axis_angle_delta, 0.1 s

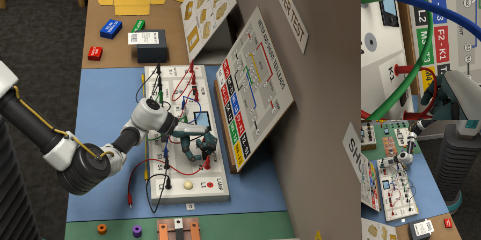R 259 -678 61, -43 -57 -70, 65 -73 19, 9, tips 18 30 107, 18 64 108, 7 43 73, -10 41 63, -22 40 57. Base. Camera -686 -818 1131, 70 17 -69, 26 -96 3

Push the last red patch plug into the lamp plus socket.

position: 0.9 0.8 3.0; rotation: 0.50 0.79 0.36 2.2; gripper: 0.9; thumb: 0.0 0.1 -0.1; index: 0.0 0.0 0.0; middle: 0.0 0.1 0.1; ring: 0.0 0.0 0.2; little: 0.0 0.0 0.1
base: 0.0 0.0 0.0
